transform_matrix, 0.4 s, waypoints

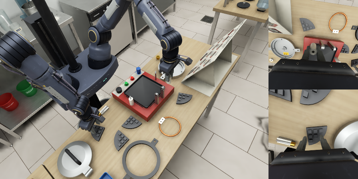R 353 -190 884, 0 1 -100, 37 -93 0, 46. L 546 215 1030, 1 0 -100, 3 -100 0, 22. Base. Camera 848 -300 1692, -47 41 -78, 76 64 -12
right matrix: 0.930 0.368 0.002 0.353 0.368 -0.930 0.006 -0.190 0.004 -0.005 -1.000 0.884; gripper: 0.046
left matrix: 1.000 0.026 0.006 0.546 0.026 -1.000 0.001 0.215 0.006 -0.001 -1.000 1.030; gripper: 0.022
base: 0.000 0.000 0.000

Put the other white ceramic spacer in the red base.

right matrix: 0.930 0.368 0.002 0.353 0.368 -0.930 0.005 -0.190 0.004 -0.004 -1.000 0.885
left matrix: 1.000 -0.025 0.002 0.427 -0.025 -1.000 0.001 0.258 0.002 -0.001 -1.000 1.021; gripper: 0.000
